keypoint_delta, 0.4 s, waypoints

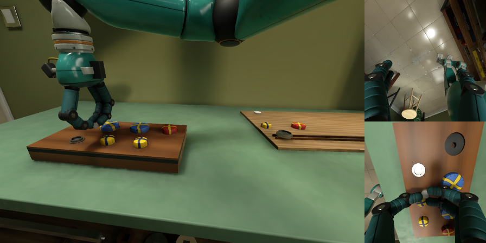R -194 127 303, 1 100 0, 14 0 99, 6, tips 0 -13 130, 12 11 131, -12 8 131. L -436 -116 -234, 0 100 -1, 69 1 73, 126, tips 0 75 145, 12 -74 147, -12 -74 147. Base. Head -40 21. Camera 196, 0 36 93, 100 0 0

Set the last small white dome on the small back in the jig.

R478503491500501506498501494t500504498i500496498m500498499 L500500500 B500500500
